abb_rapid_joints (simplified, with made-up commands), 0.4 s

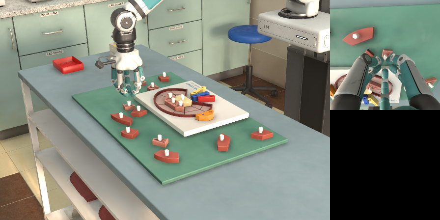R joints 9 58 64 0 57 138, 735 -111 921, 0 1 -100, -85 -53 0, 22, tips 0 -19 146, 18 -6 147, 11 16 147, -11 16 147, -18 -6 147. Torso joints 741. Base. Camera 1436 1347 1586, -45 -79 -42, -86 52 -4
MoveAbsJ [9.5,58.4,64.3,0.4,57.3,138.1], v10, fine, tool0;
g_MoveTo 22.0;
Set_thumb [0.0,-18.7,146.1];
Set_index [17.9,-6.0,146.7];
Set_middle [11.1,15.7,146.7];
Set_ring [-11.2,15.5,146.7];
Set_little [-17.7,-5.7,146.9];
Set_torso [741.1];
Set_base [0.0,0.0,0.0];

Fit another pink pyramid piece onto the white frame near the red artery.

MoveAbsJ [9.6,60.3,62.9,0.2,56.7,138.1], v40, fine, tool0;
g_MoveTo 22.2;
Set_thumb [0.0,-19.5,146.3];
Set_index [17.4,-6.2,146.8];
Set_middle [10.9,15.7,146.7];
Set_ring [-11.1,15.4,146.8];
Set_little [-17.6,-5.3,146.2];
